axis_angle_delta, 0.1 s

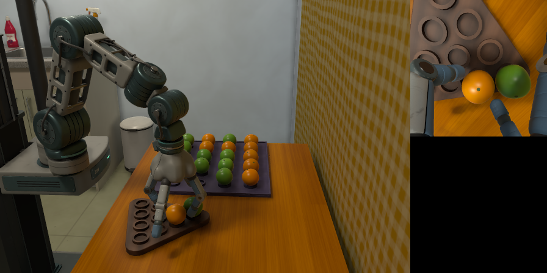R 480 -283 60, 0 0 -100, 98 -20 0, 58, tips 0 -39 157, 117 0 145, 0 39 157, -117 0 144. Base. Camera 650 -1096 580, -10 92 -37, 99 10 -3

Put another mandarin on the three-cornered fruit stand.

position: -0.1 0.6 2.0; rotation: 0.00 -0.02 1.00 1.0; gripper: 5.9; thumb: 0.0 0.0 0.0; index: 0.6 0.0 -0.5; middle: 0.0 0.0 0.0; ring: -0.7 0.0 -0.5
base: 0.0 0.0 0.0
